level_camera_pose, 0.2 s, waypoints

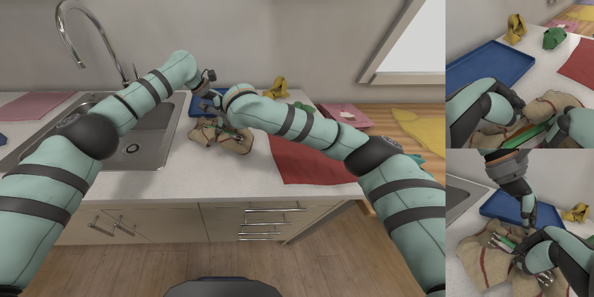R -15 327 385, -43 90 8, 28 5 96, 0, tips 11 40 102, 19 44 105, 3 46 105. L 5 321 455, 37 81 -46, -41 -30 -86, 0, tips 6 -42 101, 17 -38 103, 4 -49 107. Base. Head 0 35. Camera 1294, 0 73 68, 100 0 0
R496582346457590508528505596000t500500500i500500500m500500500 L501580364537581454459470414000t500500500i500500500m500500500 B500500500 E500500

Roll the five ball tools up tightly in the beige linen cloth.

R497579347458590515531499595000t505523487i497482490m501490495 L502580364537581455459471414000t508493498i500501499m500508496
